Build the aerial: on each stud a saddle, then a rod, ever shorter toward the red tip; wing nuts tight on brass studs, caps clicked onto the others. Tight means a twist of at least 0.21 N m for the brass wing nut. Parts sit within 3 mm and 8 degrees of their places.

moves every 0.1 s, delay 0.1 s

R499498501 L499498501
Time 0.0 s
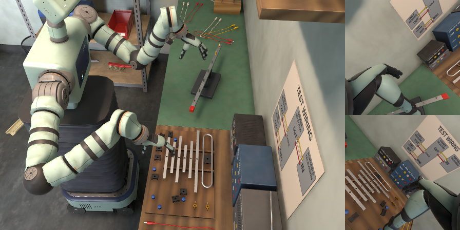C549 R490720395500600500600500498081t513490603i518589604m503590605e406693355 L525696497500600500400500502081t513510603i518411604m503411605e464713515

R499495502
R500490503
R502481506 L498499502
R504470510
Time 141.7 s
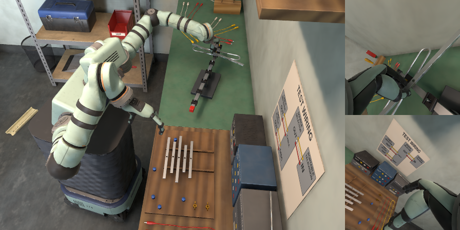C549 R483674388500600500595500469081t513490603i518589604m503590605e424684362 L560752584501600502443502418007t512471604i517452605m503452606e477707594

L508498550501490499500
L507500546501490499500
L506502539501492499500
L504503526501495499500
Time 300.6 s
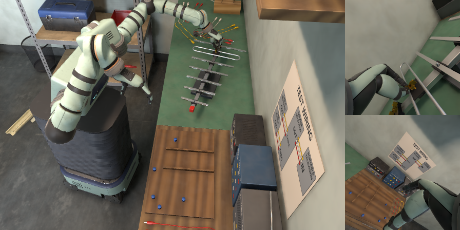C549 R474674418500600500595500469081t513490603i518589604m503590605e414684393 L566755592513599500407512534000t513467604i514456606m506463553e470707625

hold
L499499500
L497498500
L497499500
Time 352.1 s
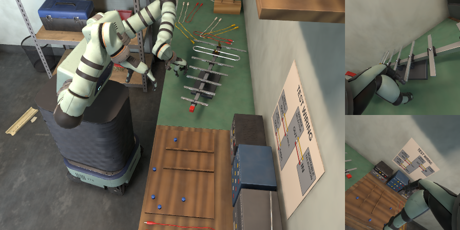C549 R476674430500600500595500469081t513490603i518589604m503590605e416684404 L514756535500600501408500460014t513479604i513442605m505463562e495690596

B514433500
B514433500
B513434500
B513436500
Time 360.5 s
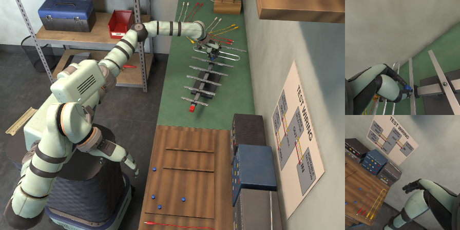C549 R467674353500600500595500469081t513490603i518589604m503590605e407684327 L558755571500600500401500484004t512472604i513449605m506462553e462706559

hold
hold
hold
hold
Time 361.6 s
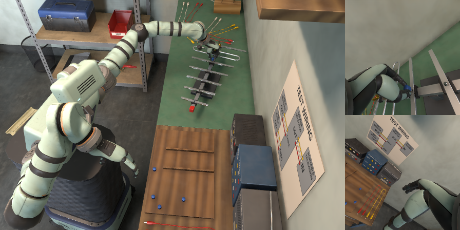C549 R467674353500600500595500469081t513490603i518589604m503590605e407684327 L558755571500600500401500484004t512472604i513449605m506462553e462706559

L499501499500500501500
L498501500
L498501500
L498502499t502493498
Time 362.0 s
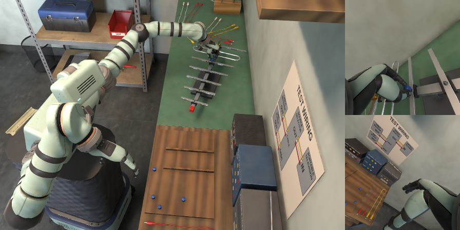C549 R467674353500600500595500469081t513490603i518589604m503590605e407684327 L558756571499600500401499484004t512472604i513449605m506462553e462706559

L499502499
L499502499
hold
L498499499
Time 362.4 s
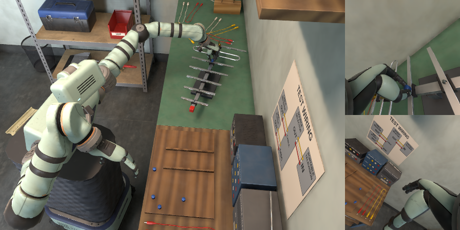C549 R467674353500600500595500469081t513490603i518589604m503590605e407684327 L558758571499600500401499484004t513472604i513449605m506462553e463707559

hold
hold
L499498499500500499500t500494499i501506498
L499497499t500498500i500502500
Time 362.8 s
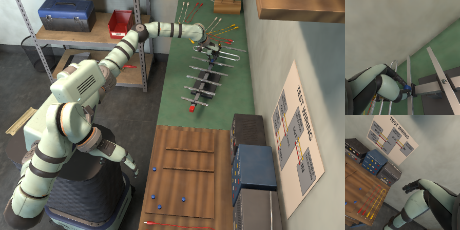C549 R467674353500600500595500469081t513490603i518589604m503590605e407684327 L558758571500600500401500484004t513472604i513449605m506462553e462707559

Lt500501500i500499500
L498496499i500499500
L498491499t501502500i500498500
L498487499t501502500i500498500
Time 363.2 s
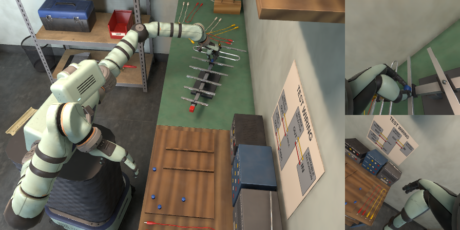C549 R467674353500600500595500469081t513490603i518589604m503590605e407684327 L558757571500600500401500484007t513474605i513447606m506462553e462707559

L499489499t500504500i500495500m500500501
L499493499m500500502
Lm500502506
L499497499m500502506
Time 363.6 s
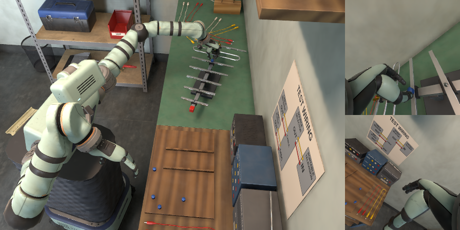C549 R467674353500600500595500469081t513490603i518589604m503590605e407684327 L558754571500600500401500484013t513478605i513443606m506462554e462706559

Lt500496500i500504500m500501507
Lt500494500i500506500
Li500506500
Lt499495500i500506500
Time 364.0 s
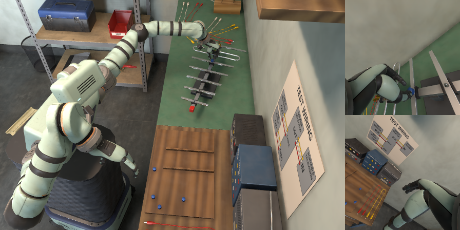C549 R467674353500600500595500469081t513490603i518589604m503590605e407684327 L559754571500600500401500484006t513474605i513447606m506464562e462706559

Lt500496500i501506500
Lt500495500i501506500
Lt500495500i501507500
Lt500495500
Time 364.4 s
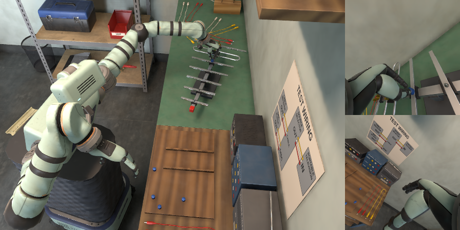C549 R467674353500600500595500469081t513490603i518589604m503590605e407684327 L559754571500600500401500484000t513469605i514453606m506464562e462706559

hold
Lt501490497i502511496m500500499
Lt500494498i501505498m500500497
L498499500t500496498i500502499
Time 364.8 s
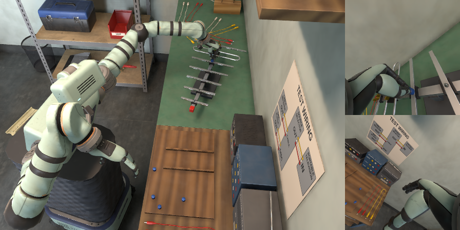C549 R467674353500600500595500469081t513490603i518589604m503590605e407684327 L559754571500600500401500484000t513467605i515459605m506464561e462706559

Lt500497499i499499500m500500499
L499500499m500500501
L499501499t500495499i500499500m500500502
L499502499
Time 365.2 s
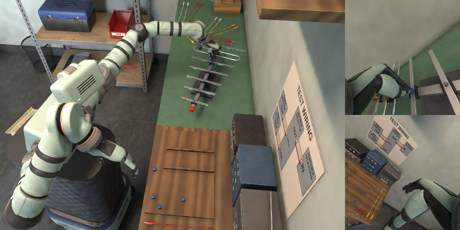C549 R467674353500600500595500469081t513490603i518589604m503590605e407684327 L559755571500600500401500484000t512468605i514459605m506464560e462706559

L498502499t500496499
L498502499i500499500
L499503499t500496499i500501500
L499503500t501487496i502511496m500500499
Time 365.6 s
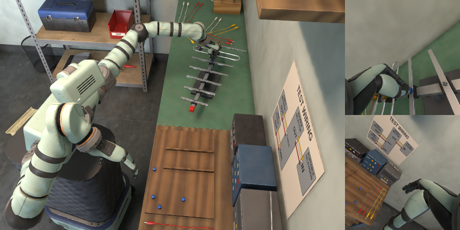C549 R467674352500600500595500469081t513490603i518589604m503590605e407684327 L558756571500600500401500484000t512467605i514458605m506464561e462706559

L499504500t501490497i501509497
Lt501490497i501510496
Lm500500499
hold
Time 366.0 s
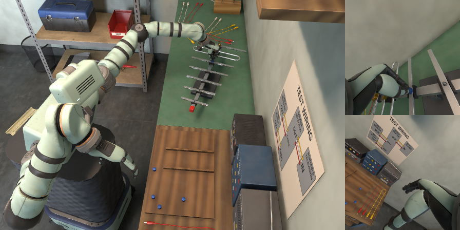C549 R467674352500600500595500469081t513490603i518589604m503590605e407684327 L558756571501600500401501484000t511465605i515458605m506464560e462707559

hold
L499499500
L498495499
L496495495t502497500i499499501
L493496489500501500500m500500501
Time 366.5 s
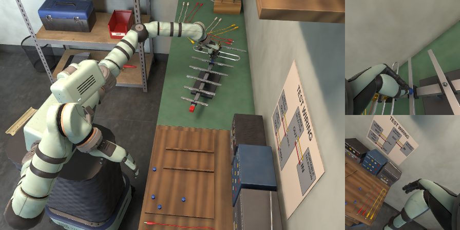C549 R468674353500600500595500469081t513490603i518589604m503590605e407684327 L558756570500600500401500484000t511466605i516460605m506464560e462707559

L488496479m499500502
L483497468500502500500t501496499
L480497460t501501499i499497501
L478498455500502501500t501508499i499490501
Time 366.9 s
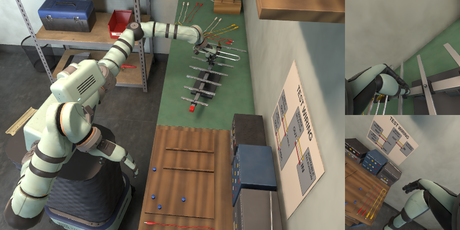C549 R467674353500600500595500469081t513490603i518589604m503590605e407684327 L552755557500600500401500486000t512467605i514457606m505464562e455707563

L477498453499503501500t501512499i498484501m500500501
L476498452499503500500t500511499i498484500
L476498452t500507500i499491499
L476498453499502501500i500497499
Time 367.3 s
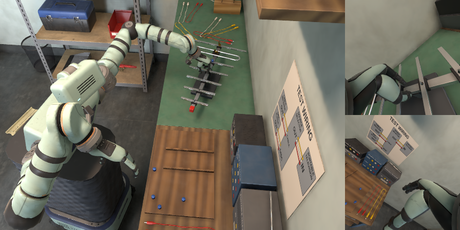C549 R467674353500600500595500469081t513490603i518589604m503590605e407684327 L543755539501600501401501489012t512477604i513443607m505464562e451707565

L476498453499503501500
L476498452500503501500
L477499452500503501500
L477499452499503501500
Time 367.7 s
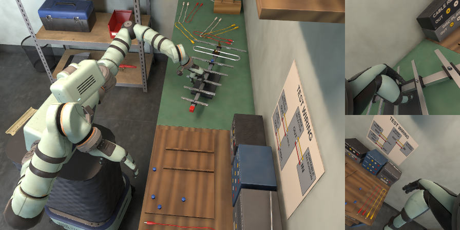C549 R467674352500600500595500469081t513490603i518589604m503590605e407684327 L533755519501600501400501493014t512479605i513442606m505464563e451707565

L476499453499502501500
L476501453499502501500
L477504453500503501500e525489482
L477506453500503501500
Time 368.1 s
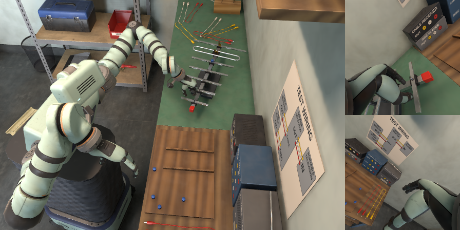C549 R467674352500600500595500469081t513490603i518589604m503590605e407684327 L523756498500600500400500496014t512479605i513442606m505464563e457705562

L477506453500502500500
L476508454499502500500
L477507454499503501500
L477507454500503501500
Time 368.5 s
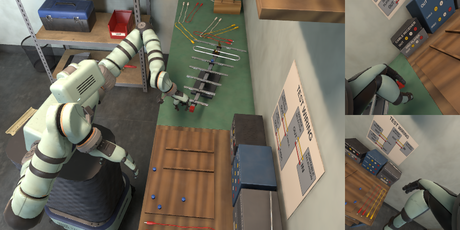C549 R467674352500600500595500469081t513490603i518589604m503590605e407684327 L513759478500600500400500500014t512479605i513442606m505464563e469699551

L476507454500502500500e531486454
L477507454499502500500e527485450
L477507454499503500500
L477506454499503500500
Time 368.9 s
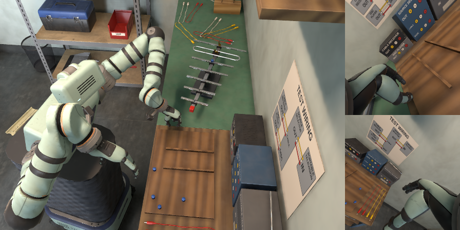C549 R467674352500600500595500469081t513490603i518589604m503590605e407684327 L503763457500600501400500503014t512479605i513442606m505464563e482693531

L477507455
L477507455499502501500
L477507455499503500500
L477507455500503500500
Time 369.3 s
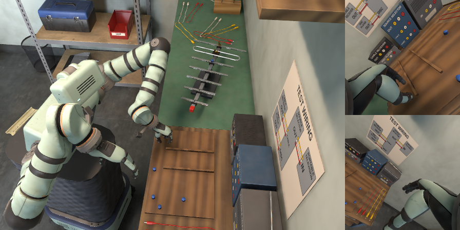C549 R467674352500600500595500469081t513490603i518589604m503590605e407684327 L493767437500600500400500506014t512479605i513442606m505464563e489689505

L479506460
L483506467499502500500
L488506477
L493505487
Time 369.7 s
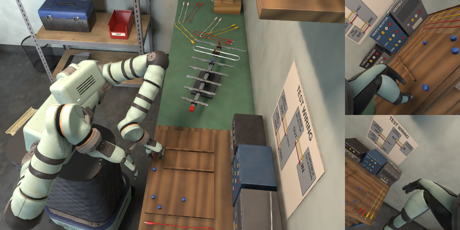C549 R467674352500600500595500469081t513490603i518589604m503590605e407684327 L484770420500600501400500509014t512479605i513442606m505464563e488689483

L496503494499501500500
hold
hold
hold
hold
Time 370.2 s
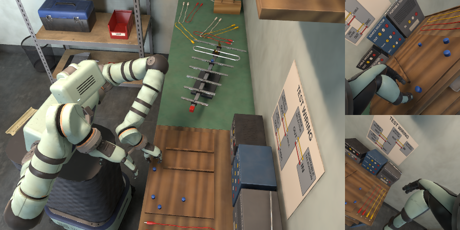C549 R467674352500600500595500469081t513490603i518589604m503590605e407684327 L483772417500600500401500510014t512479605i513442606m505464563e487690478

hold
L500498503
L500499504
hold
hold
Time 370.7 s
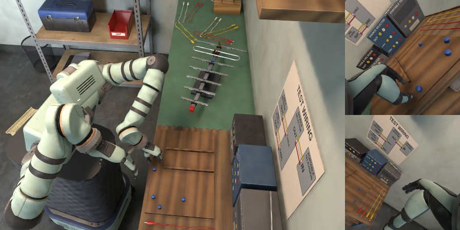C549 R467674352500600500595500469081t513490603i518589604m503590605e407684327 L483772418500600500401500510014t512479605i513442606m505464563e487690478

hold
L499500497
L499503493
L498508493
L498512495
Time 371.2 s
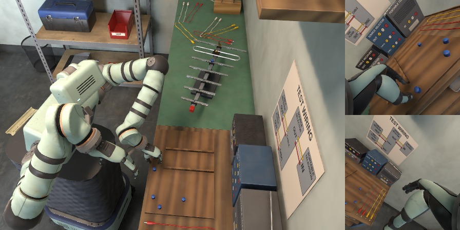C549 R467674352500600500595500469081t513490603i518589604m503590605e407684327 L483773416500600500401500510014t512479605i513442606m505464563e487691477

L499514497
L500513500
L499509501
L499505501
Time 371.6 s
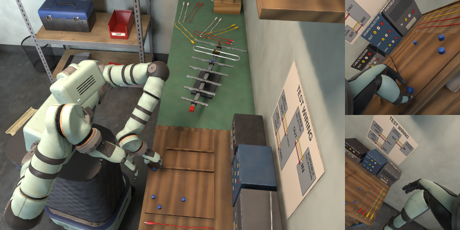C549 R467674352500600500595500469081t513490603i518589604m503590605e407684327 L483779415500600501401500510014t512479605i513442606m505464563e488695473

hold
hold
L499499501t500495500i500505500
Lt500493500i500507500
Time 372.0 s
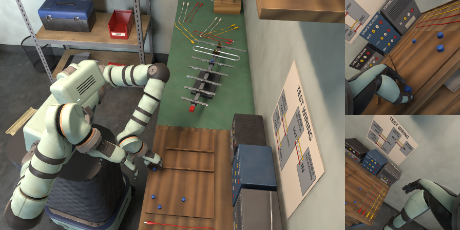C549 R467674352500600500595500469081t513490603i518589604m503590605e407684327 L483781414500600500401500510013t513478605i513443606m505464563e488697472

Lt500493500i500507500
L500499502t500494500i500508500
hold
L499499501t500495498i501506498m500500499
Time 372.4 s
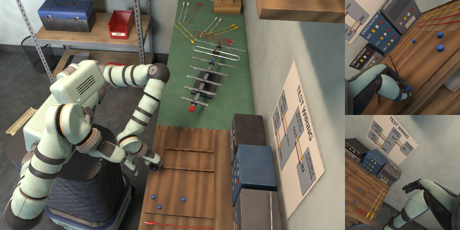C549 R467674352500600500595500469081t513490603i518589604m503590605e407684327 L483781415500600500401500510004t513473605i513449607m505464563e489697472

Lt501491497i502510496m500500497
hold
Li501508497m500500497
Lm500500497
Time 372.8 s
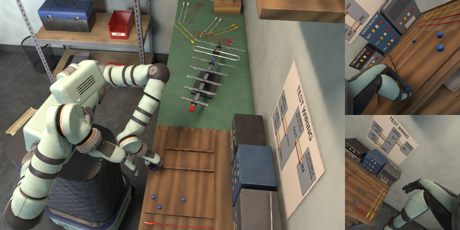C549 R467674352500600500595500469081t513490603i518589604m503590605e407684327 L483781415500600500401500510004t512473605i513450606m505464560e489697472

hold
Lm500500497
hold
hold
L502495506m500500498
